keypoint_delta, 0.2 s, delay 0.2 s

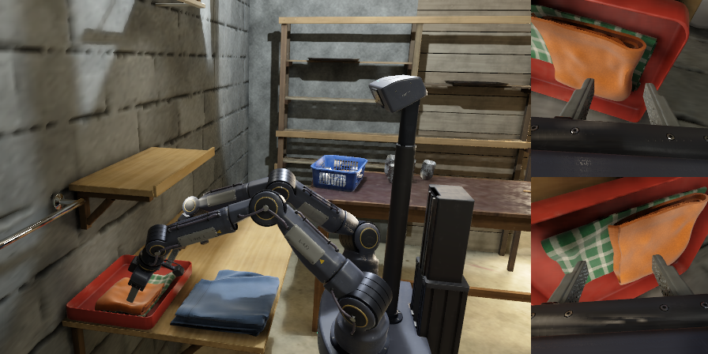R -335 681 1288, -47 83 -30, -16 -41 -90, 78. L -374 672 1114, -42 86 29, -17 24 -95, 60. Base. Camera 770, 1 27 96, 100 -2 0

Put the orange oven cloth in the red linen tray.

R536482495499501522495505502 L539486492491500478498500508
